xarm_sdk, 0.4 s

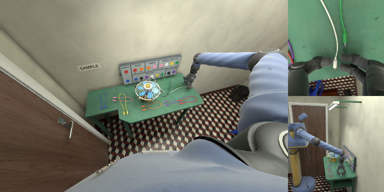R 777 -682 18, -1 -4 -100, 98 -20 0, 21, tips 0 -22 159, 15 21 160, -15 21 160. Base. Head -12 53. Camera 130 -26 851, 59 -13 -80, -22 -98 -1
arm.set_servo_cartesian([777.4, -681.9, 17.5, -179.9, 2.6, 78.7])
arm.set_gripper_position(117)
arm.move_thumb(0.0, -22.1, 158.6)
arm.move_index(15.2, 21.3, 160.0)
arm.move_middle(-15.2, 21.4, 160.0)
base.move(0.0, 0.0, 0.0)
head.move(-12.5, 52.6)

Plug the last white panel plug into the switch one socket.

arm.set_servo_cartesian([777.1, -682.7, 3.0, -180.0, 2.7, 78.6])
arm.move_index(15.2, 21.2, 160.1)
arm.move_middle(-15.2, 21.6, 160.2)
